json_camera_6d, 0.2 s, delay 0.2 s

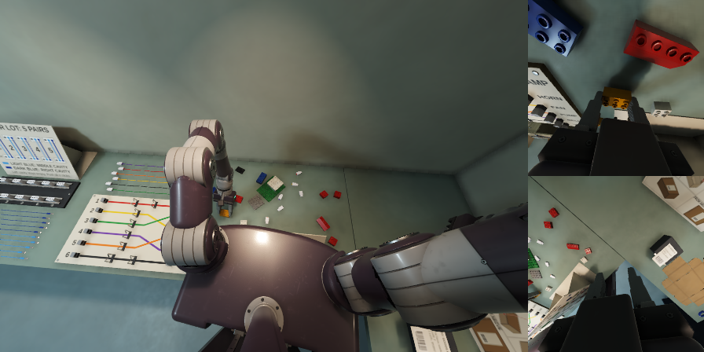R 468 183 498, 1 50 86, 75 57 -34, 42. L -191 174 930, -10 83 55, 98 19 -10, 46. Base. Head 12 60. Camera 926, 0 -50 -87
{"right": {"position": [0.468, 0.183, 0.498], "rotation": [0.664, -0.649, 0.372, 0.748, 0.571, -0.339], "gripper": 0.042}, "left": {"position": [-0.191, 0.174, 0.930], "rotation": [0.192, -0.525, 0.829, 0.976, 0.190, -0.105], "gripper": 0.046}, "base": [0.000, 0.000, 0.000], "head": [0.208, 1.047]}

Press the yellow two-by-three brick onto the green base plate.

{"right": {"position": [0.469, 0.183, 0.498], "rotation": [0.664, -0.649, 0.372, 0.748, 0.571, -0.338], "gripper": 0.042}, "left": {"position": [-0.133, 0.151, 0.925], "rotation": [-0.027, -0.544, 0.839, 1.000, -0.028, 0.015], "gripper": 0.036}, "base": [0.000, 0.000, 0.000], "head": [0.209, 1.047]}
